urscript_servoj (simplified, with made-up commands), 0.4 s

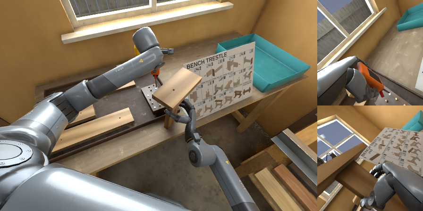R joints -6 19 -34 101 -144 -6 -113, 488 66 1005, 37 93 2, 93 -38 1, 63, tips 17 7 124, 27 87 125, 6 87 125, -16 87 121. L joints 39 42 -37 99 25 -81 58, 668 203 1045, 4 -1 -100, -97 -23 -4, 35, tips 17 -19 123, 26 -71 125, 6 -71 125, -14 -63 121. Torso joints 753. Base. Camera 120 22 1499, 57 17 -80, 29 -96 0
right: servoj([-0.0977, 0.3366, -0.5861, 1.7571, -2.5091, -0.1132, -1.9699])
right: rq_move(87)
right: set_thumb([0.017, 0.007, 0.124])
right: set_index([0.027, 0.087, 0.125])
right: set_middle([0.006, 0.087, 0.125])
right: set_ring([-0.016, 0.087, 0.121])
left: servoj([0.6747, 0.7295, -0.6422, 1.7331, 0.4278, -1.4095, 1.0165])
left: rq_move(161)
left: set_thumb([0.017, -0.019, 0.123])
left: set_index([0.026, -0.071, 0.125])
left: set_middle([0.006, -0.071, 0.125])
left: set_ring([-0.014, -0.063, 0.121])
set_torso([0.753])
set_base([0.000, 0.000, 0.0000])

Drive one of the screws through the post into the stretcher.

right: servoj([-0.1009, 0.3364, -0.5837, 1.7509, -2.5079, -0.1030, -1.9704])
right: rq_move(126)
right: set_thumb([0.021, 0.055, 0.111])
right: set_index([0.028, 0.059, 0.122])
right: set_middle([0.005, 0.070, 0.122])
right: set_ring([-0.019, 0.081, 0.121])
left: servoj([0.6692, 0.7240, -0.6485, 1.7219, 0.4185, -1.3959, 1.0178])
left: rq_move(200)
left: set_thumb([0.023, -0.060, 0.108])
left: set_index([0.023, -0.040, 0.113])
left: set_middle([0.006, -0.053, 0.118])
